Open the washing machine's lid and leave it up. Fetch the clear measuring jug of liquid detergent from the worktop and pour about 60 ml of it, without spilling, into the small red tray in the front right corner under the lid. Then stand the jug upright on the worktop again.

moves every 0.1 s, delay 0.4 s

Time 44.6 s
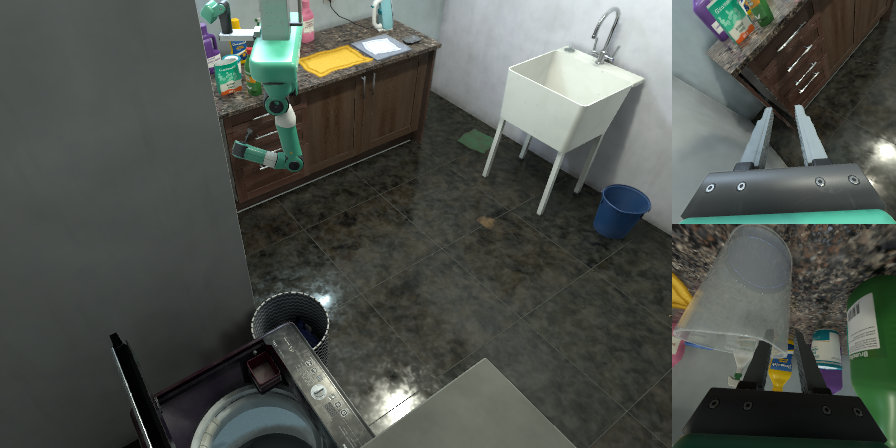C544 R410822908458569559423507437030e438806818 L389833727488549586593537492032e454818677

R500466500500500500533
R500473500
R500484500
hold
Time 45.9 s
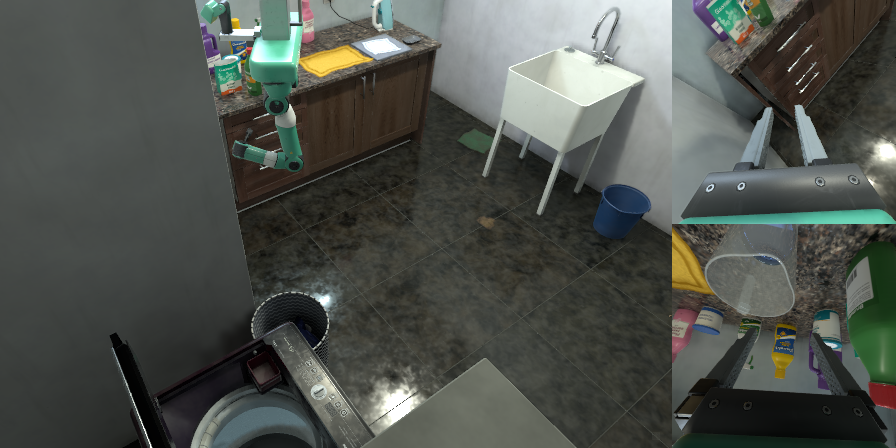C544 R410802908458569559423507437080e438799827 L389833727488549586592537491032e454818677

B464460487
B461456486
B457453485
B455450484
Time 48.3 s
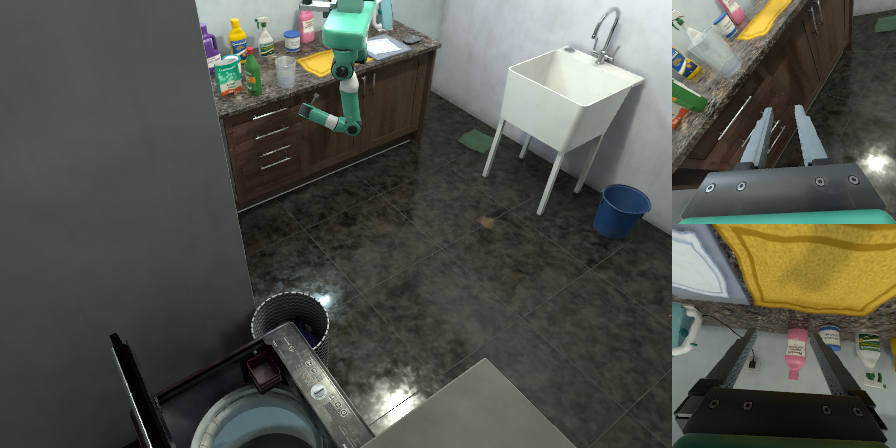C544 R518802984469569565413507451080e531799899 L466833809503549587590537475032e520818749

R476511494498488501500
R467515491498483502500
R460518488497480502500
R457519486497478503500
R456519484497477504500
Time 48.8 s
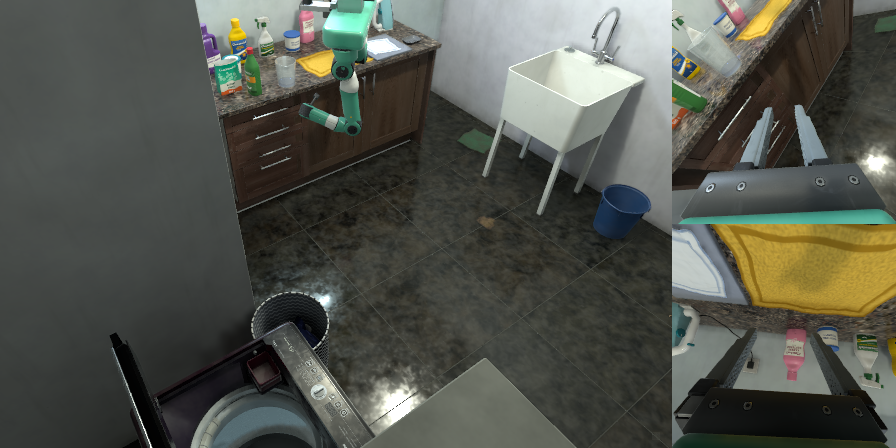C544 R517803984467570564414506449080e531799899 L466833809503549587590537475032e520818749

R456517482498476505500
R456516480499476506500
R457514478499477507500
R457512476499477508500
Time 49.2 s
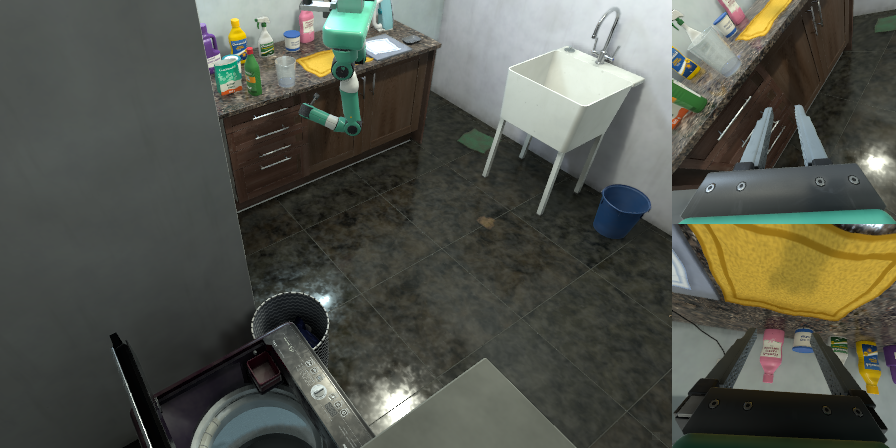C544 R505808980454570554426503433080e529799899 L466833809503549587590537475032e520818749

R458511475500477508500
R460509474500478509500
R461508472500478510500
R462506471501479511500
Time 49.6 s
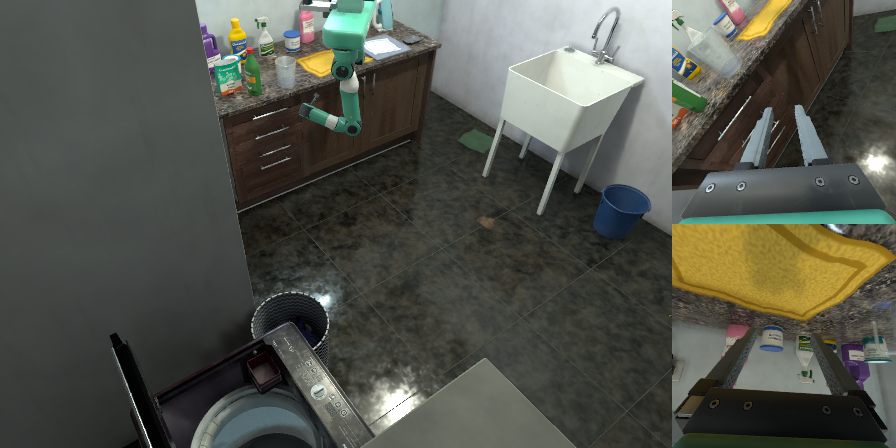C544 R492814974438568539445498416080e527800898 L466833809503549587590537475032e521818749

R463504471501479512500
R464502470501480513500
R465500470502480514500
R467498469502481516500
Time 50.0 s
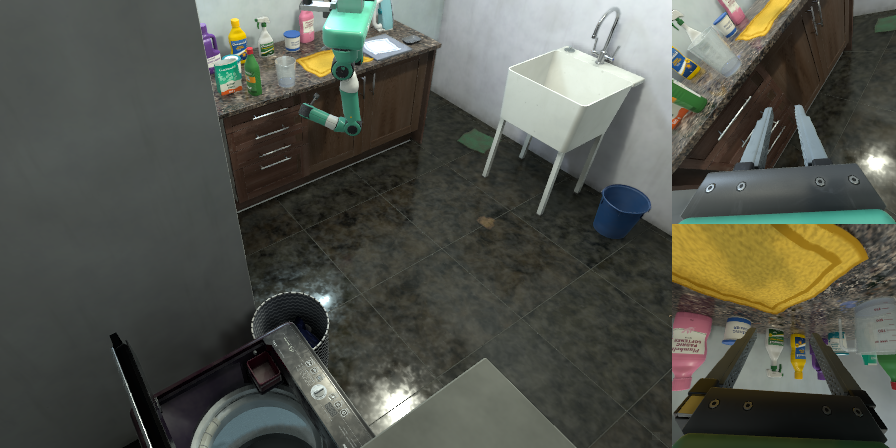C544 R478817966424562521468494405080e525801898 L466833809503549587590537475032e521818749

R469497469502482516500
R472495471502484517500
R475494474502486516500
R481494479501490514500
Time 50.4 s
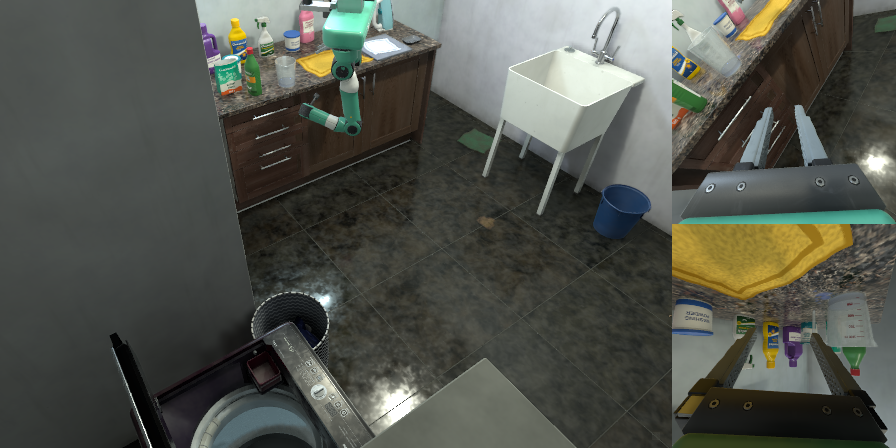C544 R467818956414551504491492401080e523802897 L466833809503549587590537475032e521818749

R486496484501493510500
R492497490501496506500
hold
hold
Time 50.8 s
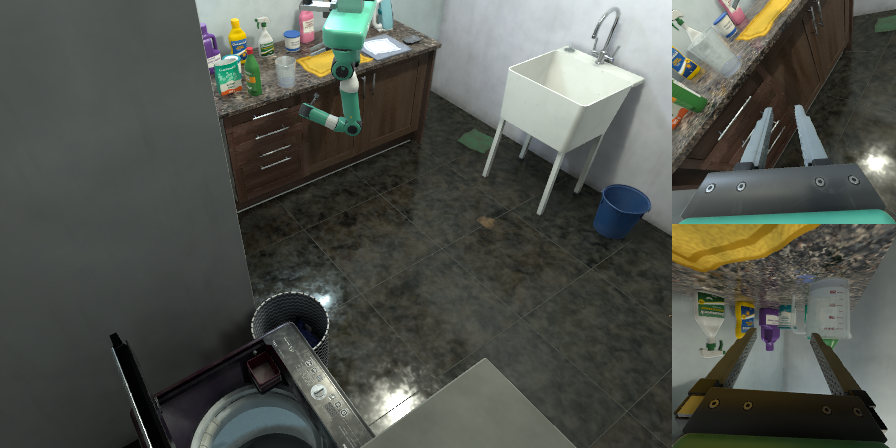C544 R457817947407534488511495401080e521802896 L466833809503549587590537475032e521818749

hold
hold
R491504499500500500492
R481507497500500500474
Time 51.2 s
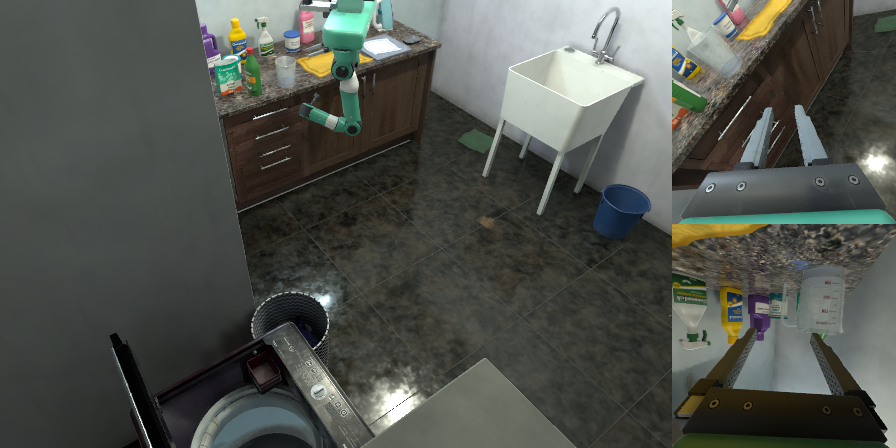C544 R454816943405526482518497402080e520803895 L466833809503549587590537475032e521818749

R466512495
R454516493500500500460
R444519491
R440520491500501500487
R442519490
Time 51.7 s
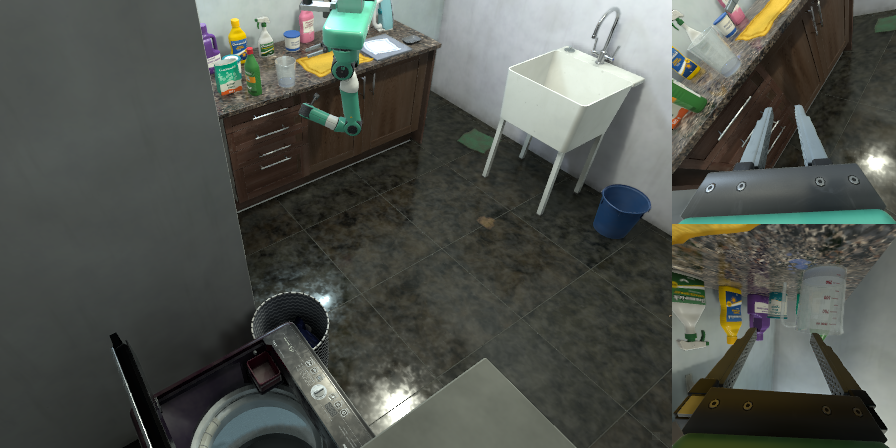C544 R452816942405526482518497402074e519803895 L466833809503549587590537475032e520818749

R447518491
R454515492
R460512494
R468509495
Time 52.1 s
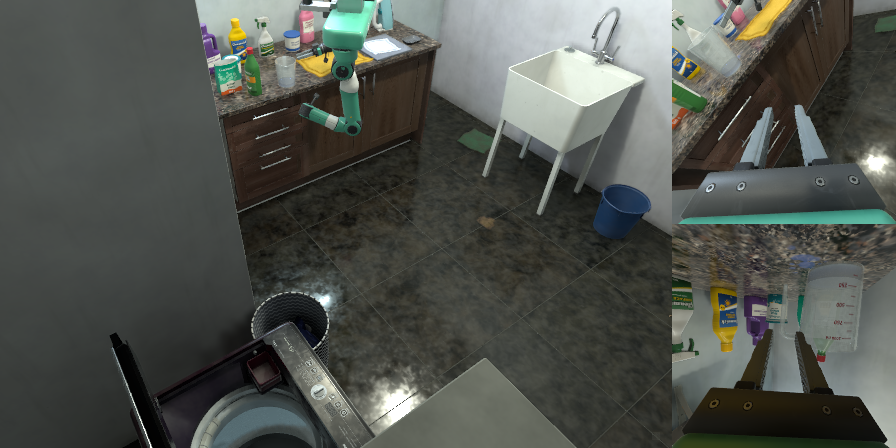C544 R436822939405525482518497402032e512803894 L466833809503549587590537475032e521818749

R475507496
R485504497
hold
hold
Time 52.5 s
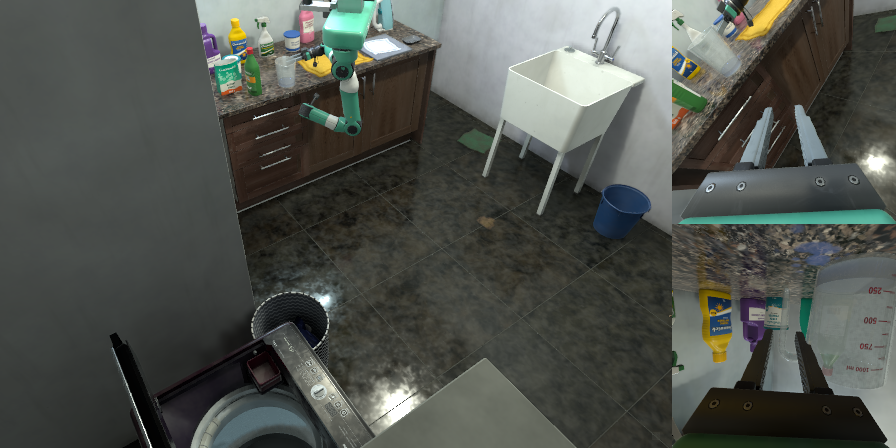C544 R420827937405525482518497402032e504800894 L466833809503549587590537475032e521818749

hold
hold
R500500500500500500468
hold
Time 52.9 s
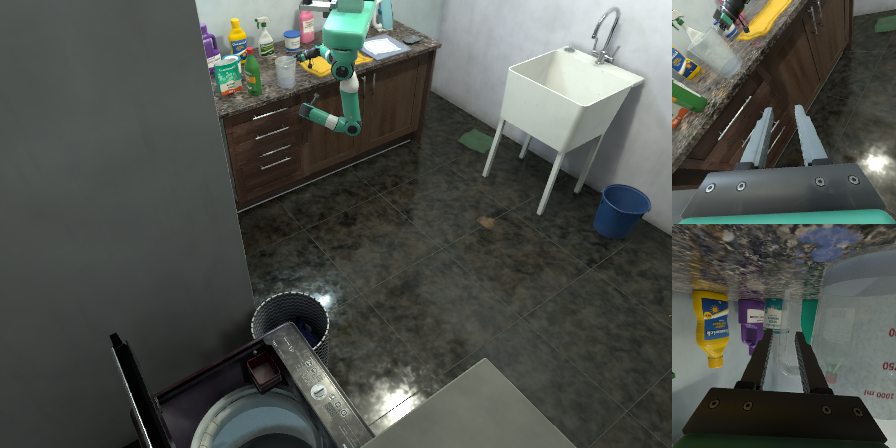C544 R414828935405526482518497402032e500798895 L466833809503549587590537475032e521818749

hold
hold
hold
hold
hold
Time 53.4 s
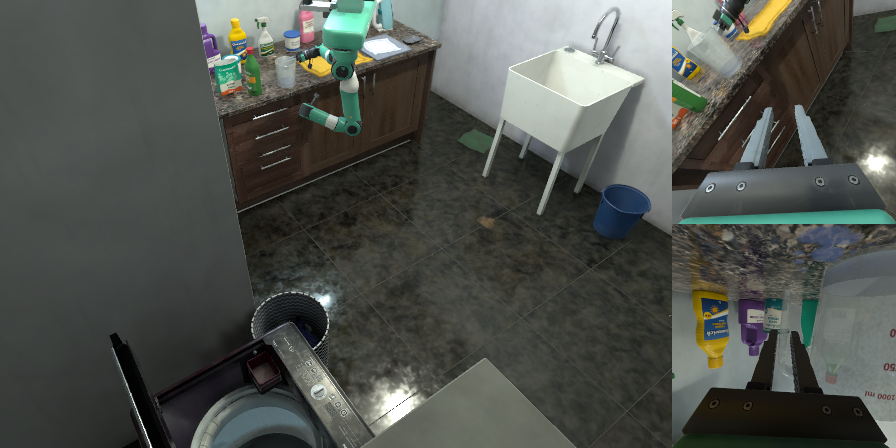C544 R414828935405526482517497402011e500798895 L466833809503549587590537475032e520818749

hold
R500492501
R500482501
R500467501
R499454500
R500445500
R500441499
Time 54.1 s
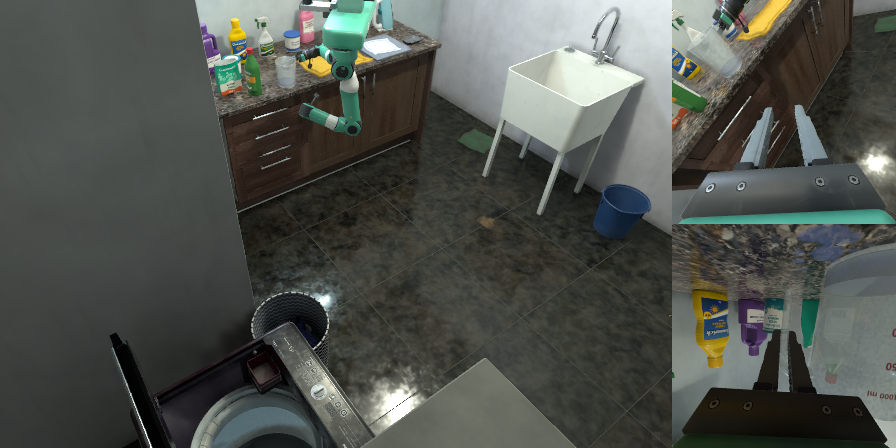C544 R414828935405526483517498402009e500798895 L466833809503549587590537475032e520818749

R500448500
R500460500
R500476500
hold
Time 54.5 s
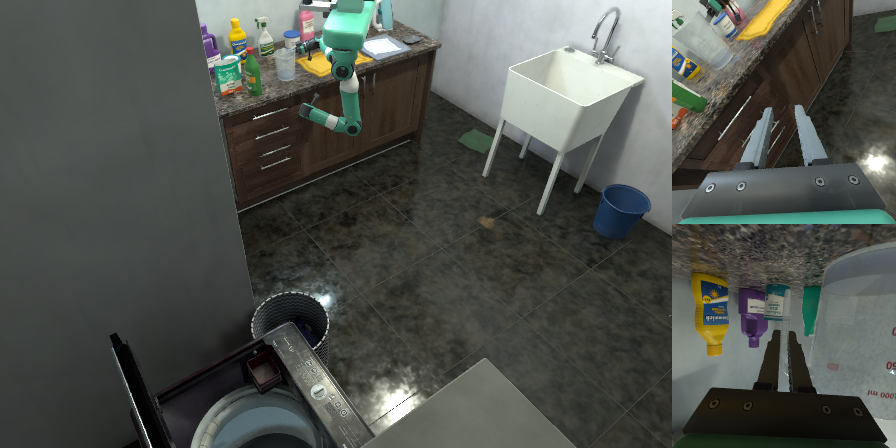C544 R414816935405526483517498402009e501799894 L466833809503549587590537475032e520818749

R500495500
hold
R500499500498500500500
hold
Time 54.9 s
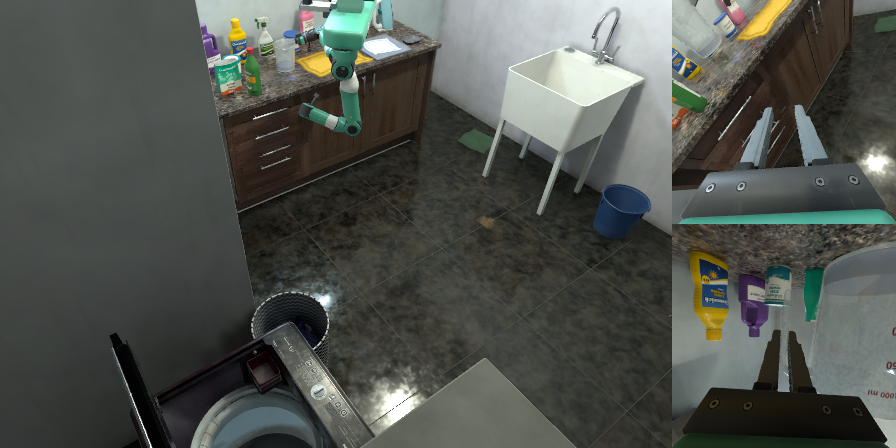C544 R414802935405526483517498402009e500798895 L466833809503549587590537475032e520818749

hold
B500501500
B499504501
B498508502
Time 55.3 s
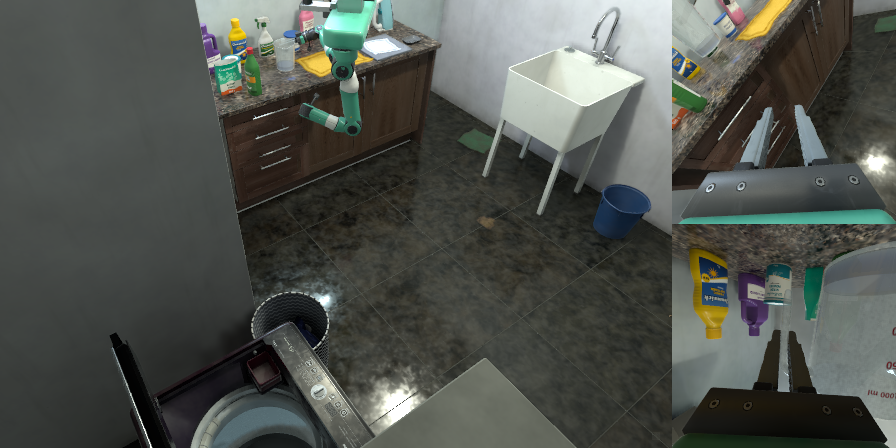C544 R414801935405526483517498402009e500798895 L466833809503549587590537475032e520818749

B496512502
B494516503
B493520504
B492524505
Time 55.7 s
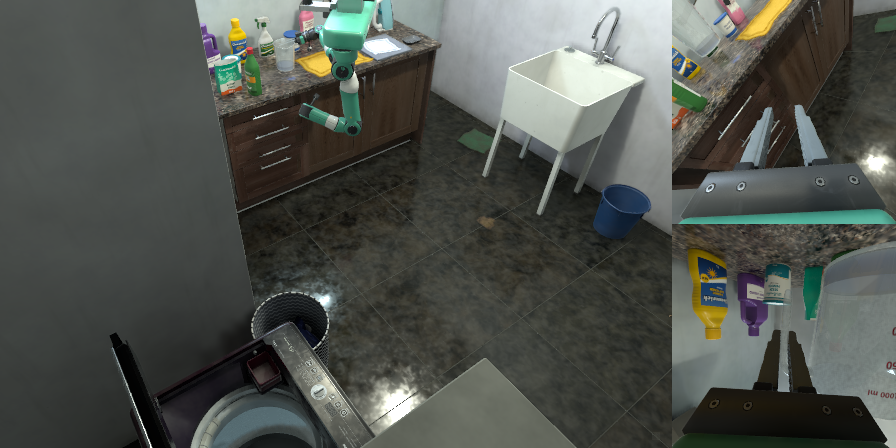C544 R413801934405526482518497402009e500798894 L466833808503549587590537476032e521818748

R499499499 B491528506
B490532507
B488536507
B487539508
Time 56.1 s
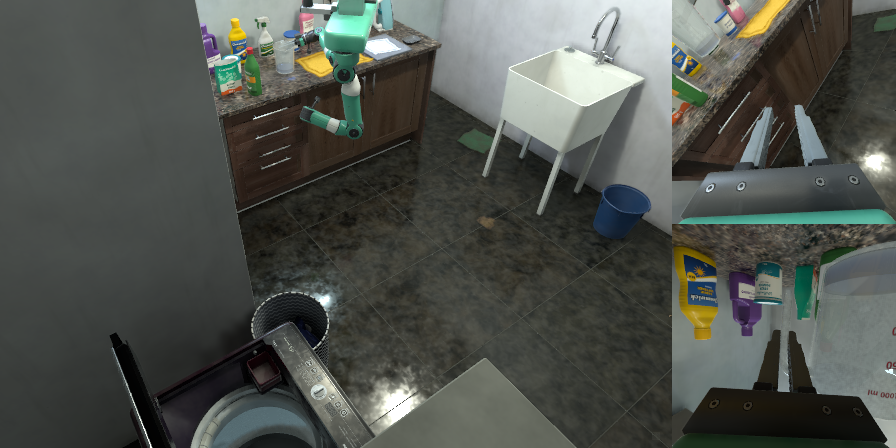C544 R414801926405526481519497402009e501798888 L467833800502549587590537476032e522818742

B486543509
B485546510
B483549510
B482552510
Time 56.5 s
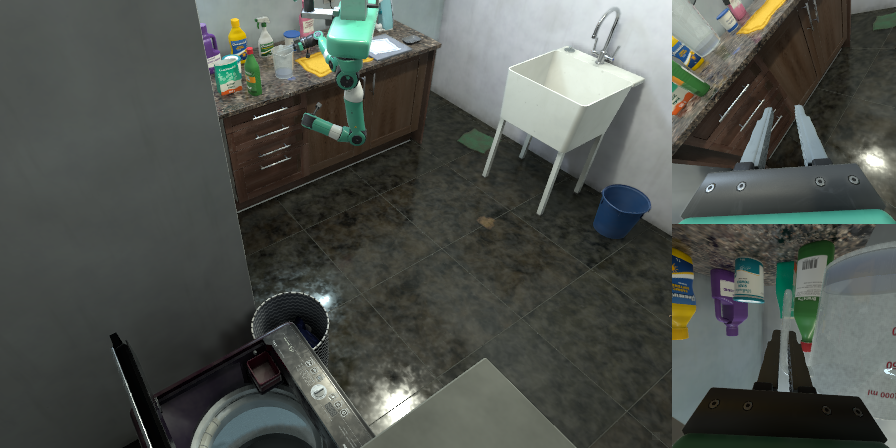C544 R413801909406526479521497402009e501798874 L469833784501549587590537478032e525818728

B482555511
B481557512
B480560513
B479562513
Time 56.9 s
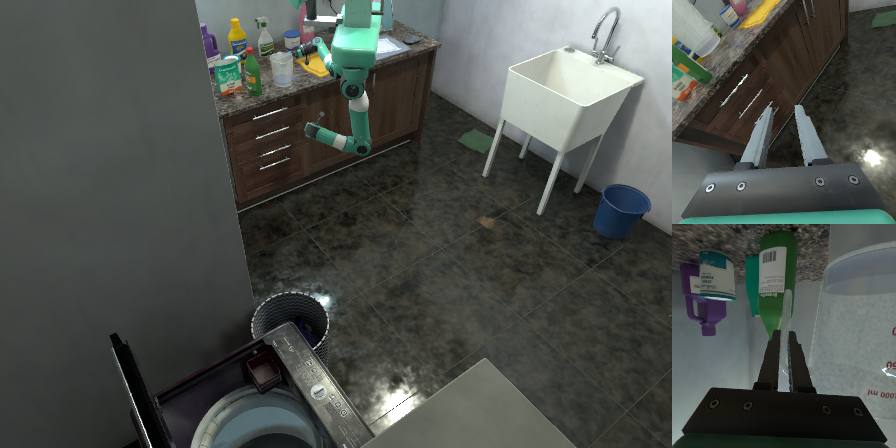C544 R413801885406526477523497403009e502798853 L473833762498549587591537481032e531818708

B478564513
B477566514
B477568514
B477570514
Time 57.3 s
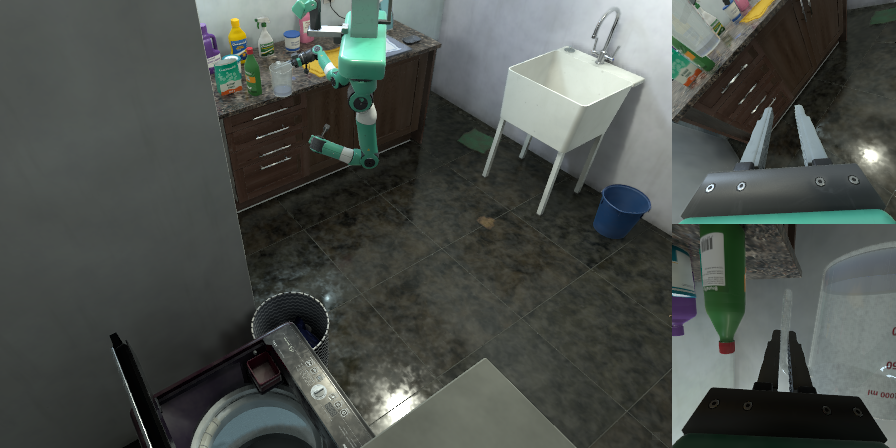C544 R414801856407526473527497404009e504798827 L479833735495549587592537484032e538818684

B476571514
B475572515
B475572515
B475573515
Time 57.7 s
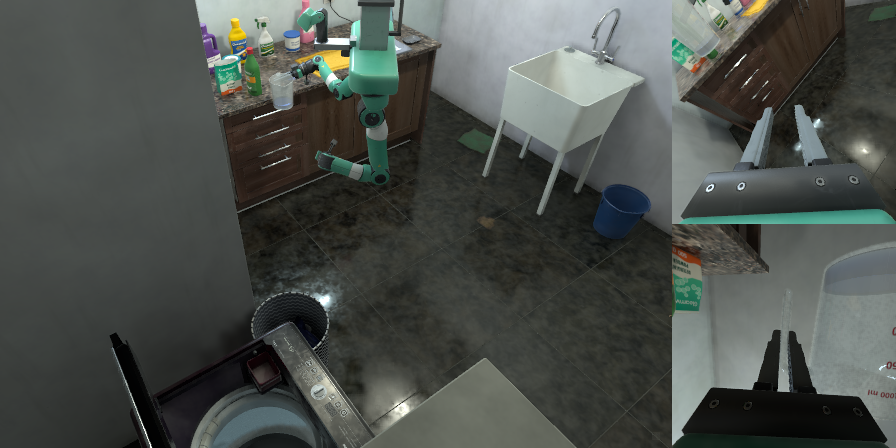C544 R417801822408526470531497405009e508798798 L487833704492549586592537488032e548818656

B475573515
B475574515
B475573515
B475573515
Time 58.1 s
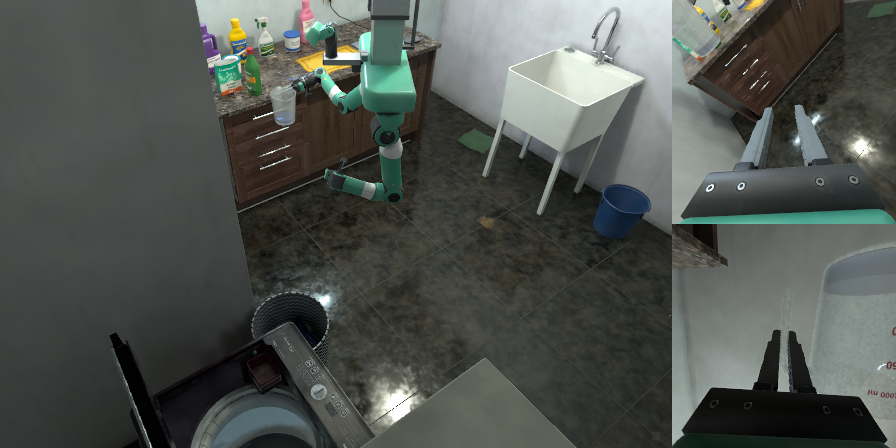C544 R422801785410526466535497406009e514798766 L496833671488549586593537492032e559818625

B476572515
B476572515
B476570515
B476569515
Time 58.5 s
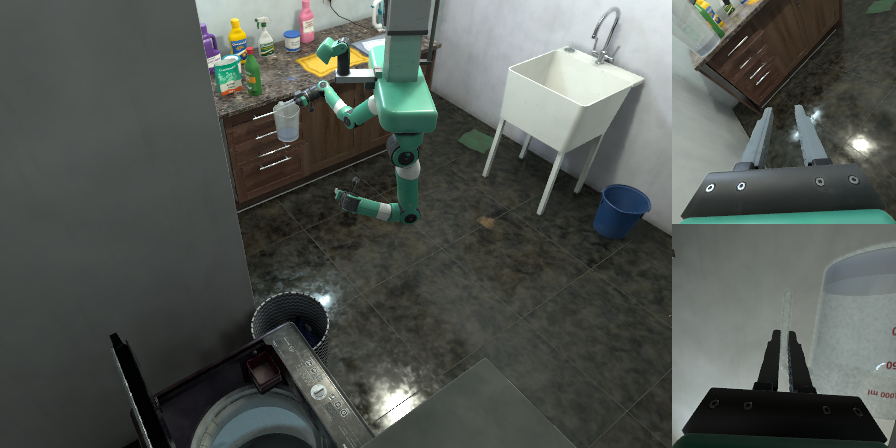C544 R428801749411526462539497408009e521798733 L508833637484549585593537496032e573818595

B477568514
B478566513
B479564513
B479561513
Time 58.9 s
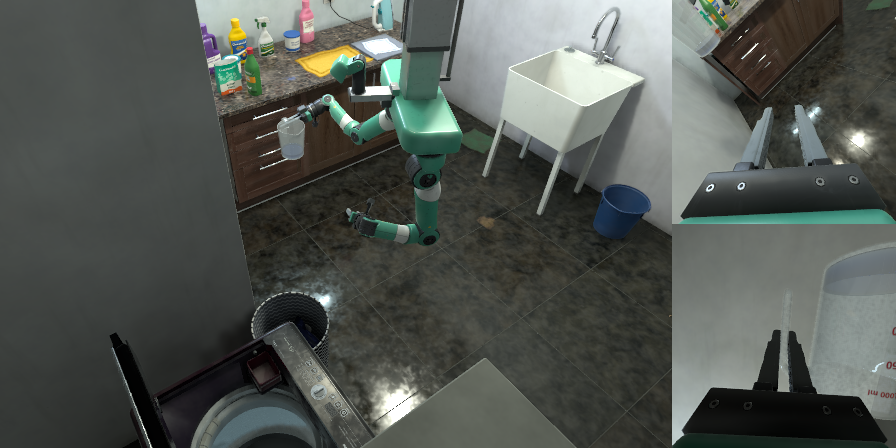C544 R436801713413526458543497410009e529798701 L520833605480550585593537500032e587818566

B480559512
B481557512
B482555511
B483551511
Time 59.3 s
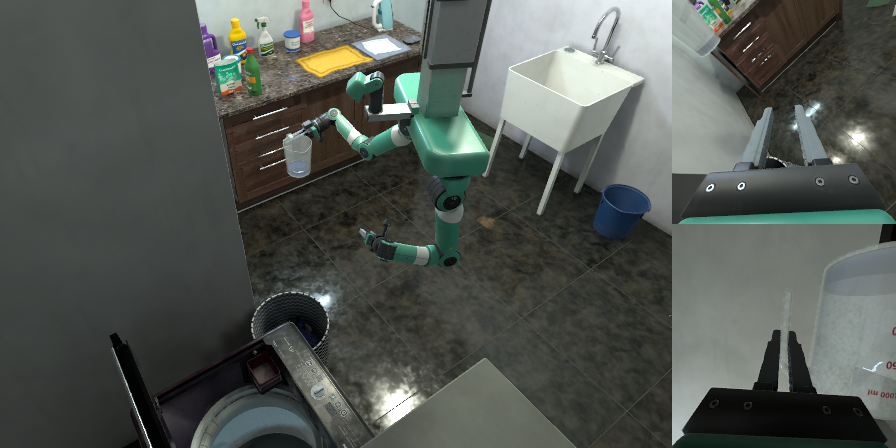C544 R444801681415526454547497412009e538798673 L533833577477549584593537504032e601818540

B484548510
B485545509
B486542508
B487538508
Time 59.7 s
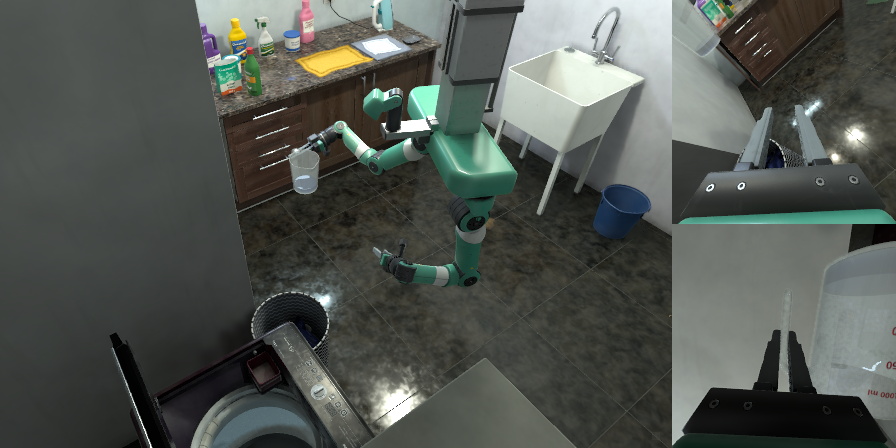C544 R452801657416526452549497413009e547798648 L543833555474549583593537507032e615818517

B488534508
B490531507
B491527505
B492523504
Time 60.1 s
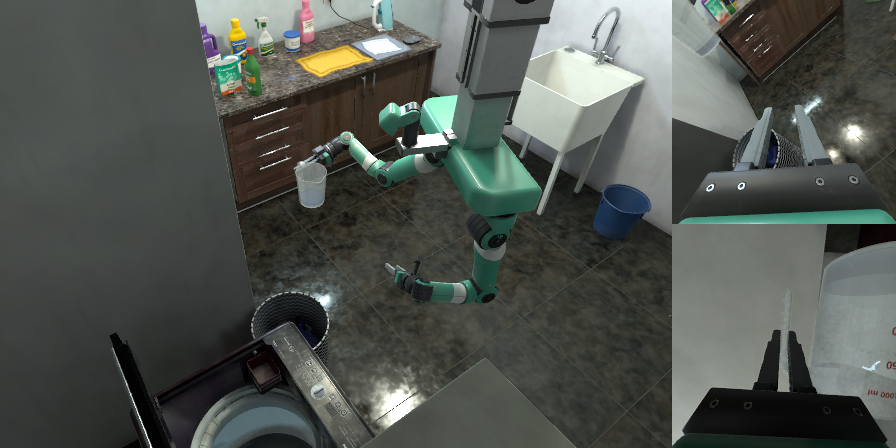C544 R460801633418526449552497415009e554798629 L555833534472550582592537510032e626818500

B494519504
B495515503
B497511502
B498507502
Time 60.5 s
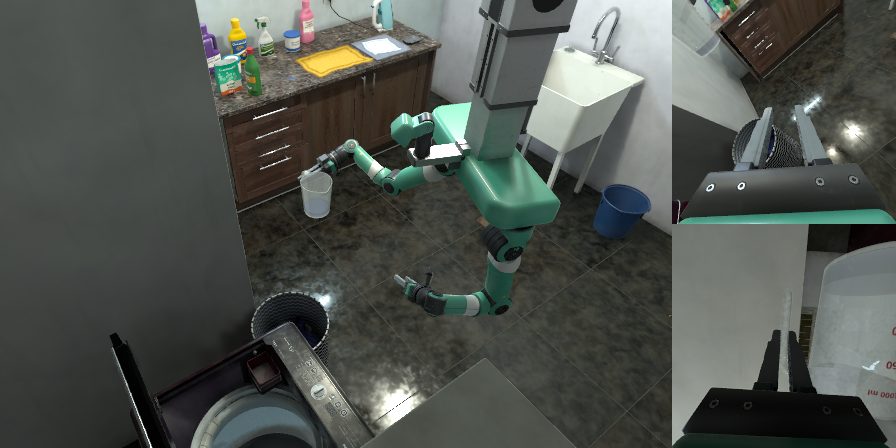C544 R465801618419526448554497416009e560798615 L561833521470550582592537511032e634818488

hold
B504503507
R500499501499500499500 B513508519
B523516534
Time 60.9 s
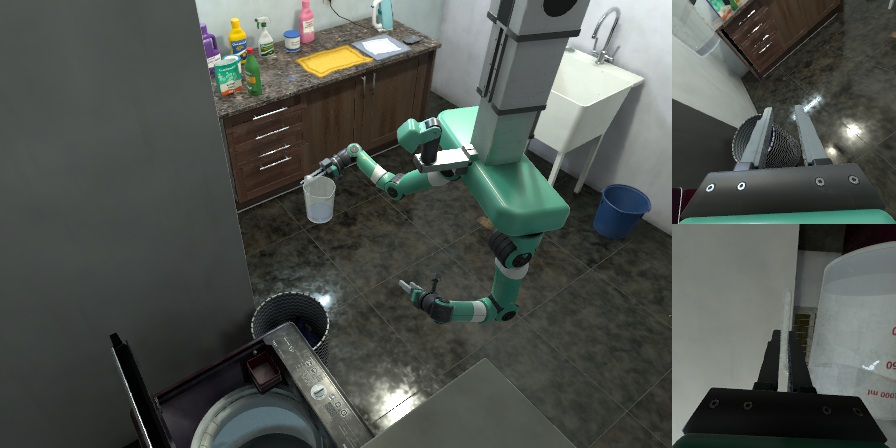C544 R468801612419526447554497416009e563798609 L565833516470549581592537512032e638818482

B531523547
B538528558
B543532566
B547535572
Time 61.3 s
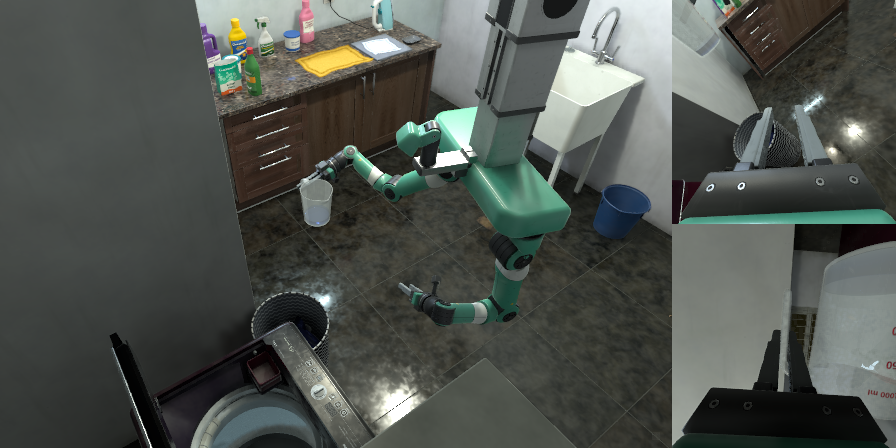C544 R462801604421526444558497418009e559798605 L563833512466549580592537516032e638818480

B549536575
B549537576
B547535573
B543533568
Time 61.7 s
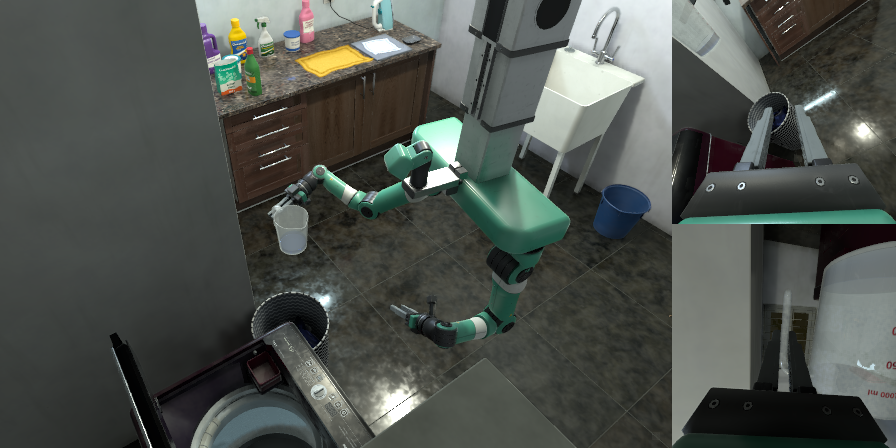C544 R441801567431526433569497428009e535798581 L554833490455549574588537529032e633818470

B538528560
B532523549
B524517537
B513511524
